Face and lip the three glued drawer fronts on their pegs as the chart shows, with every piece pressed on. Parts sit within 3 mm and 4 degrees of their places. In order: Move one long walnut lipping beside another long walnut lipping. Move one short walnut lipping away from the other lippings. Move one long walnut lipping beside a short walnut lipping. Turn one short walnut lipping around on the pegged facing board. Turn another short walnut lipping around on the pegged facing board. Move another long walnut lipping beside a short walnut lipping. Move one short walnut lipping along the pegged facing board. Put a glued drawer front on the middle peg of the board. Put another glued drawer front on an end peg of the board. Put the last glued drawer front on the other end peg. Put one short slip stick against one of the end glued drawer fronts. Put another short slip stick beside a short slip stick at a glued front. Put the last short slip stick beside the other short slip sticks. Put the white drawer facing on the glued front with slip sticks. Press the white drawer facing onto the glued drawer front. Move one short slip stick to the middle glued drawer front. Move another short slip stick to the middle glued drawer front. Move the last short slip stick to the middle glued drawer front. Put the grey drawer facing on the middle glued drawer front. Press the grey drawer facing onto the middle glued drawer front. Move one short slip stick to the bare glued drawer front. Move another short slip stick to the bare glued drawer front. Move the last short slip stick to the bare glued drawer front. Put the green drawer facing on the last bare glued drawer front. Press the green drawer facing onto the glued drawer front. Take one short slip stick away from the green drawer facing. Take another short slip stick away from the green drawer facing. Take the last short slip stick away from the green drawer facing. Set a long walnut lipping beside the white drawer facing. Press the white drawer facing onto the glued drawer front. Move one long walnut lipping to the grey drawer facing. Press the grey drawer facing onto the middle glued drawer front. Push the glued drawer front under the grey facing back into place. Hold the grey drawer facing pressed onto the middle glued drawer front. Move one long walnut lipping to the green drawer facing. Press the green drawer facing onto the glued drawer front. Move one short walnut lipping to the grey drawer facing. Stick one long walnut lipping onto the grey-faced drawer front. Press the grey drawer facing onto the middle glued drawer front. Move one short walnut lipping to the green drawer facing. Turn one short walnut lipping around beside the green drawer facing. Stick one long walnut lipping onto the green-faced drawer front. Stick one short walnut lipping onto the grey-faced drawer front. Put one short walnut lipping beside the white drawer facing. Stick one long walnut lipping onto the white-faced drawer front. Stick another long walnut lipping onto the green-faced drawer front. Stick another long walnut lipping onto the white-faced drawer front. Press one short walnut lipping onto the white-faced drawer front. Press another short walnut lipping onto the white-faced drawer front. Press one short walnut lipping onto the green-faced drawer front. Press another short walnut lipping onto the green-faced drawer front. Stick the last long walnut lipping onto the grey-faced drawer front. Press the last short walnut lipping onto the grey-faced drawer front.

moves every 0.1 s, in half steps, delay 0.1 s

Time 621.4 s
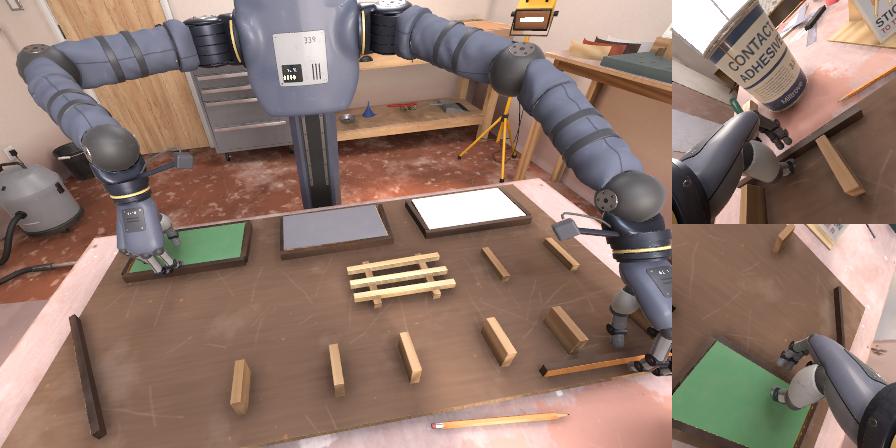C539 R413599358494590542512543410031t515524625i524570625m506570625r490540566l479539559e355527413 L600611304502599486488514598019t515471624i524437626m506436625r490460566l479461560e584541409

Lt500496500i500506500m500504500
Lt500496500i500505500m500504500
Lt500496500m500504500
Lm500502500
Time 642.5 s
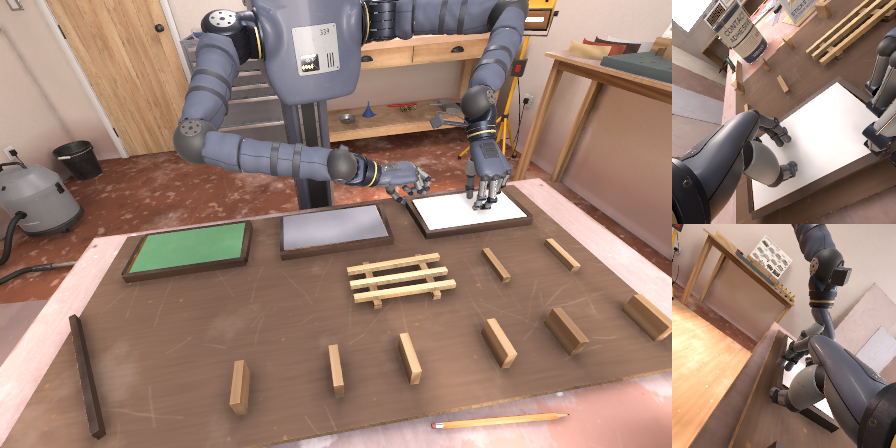C539 R541609410546588511586453520034t515521625i524570625m506570625r490540566l479539559e422563402 L577608400500600500486500599030t515475624i524430625m507430625r490460566l478461559e611526488

Rt500521496
Lt499504501
Rt501522495
hold
Rt501523494
Lt499505500
Rt501524494
R512500503
R508500503t500524494
R505500502
R503498501t500523494
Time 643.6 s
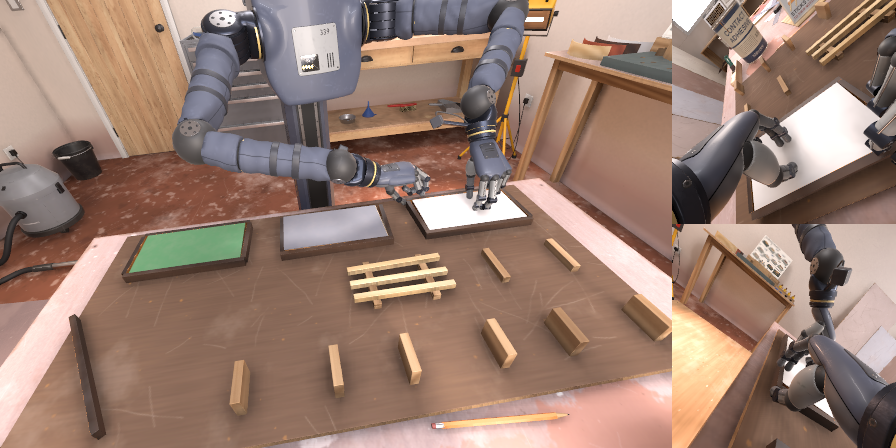C539 R541609410546588511586453520032t515524624i524570625m506570625r490540566l479539559e422563402 L577608400500600500486500599032t515477624i524430625m507430625r490460566l478461559e611526488

R502498499
R500496500t501519494
R498496501t501516495
R498498501t501513496
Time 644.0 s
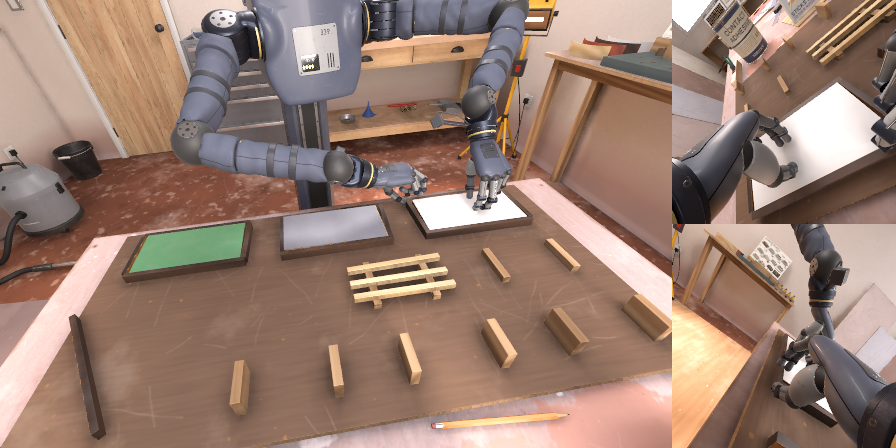C539 R539609410546588511586452520025t515531623i524570625m506570625r490540566l479539559e420564403 L577608400499600500486500599032t515477624i524430625m507430625r490460566l478461559e611526488

Rt501510497
R504502500t500506498 Lt498503501
Rt500502499 Lt500498500i499502500m499501500
Rt500499500 Lt500493499i499504499m499503499r500499498l501500498
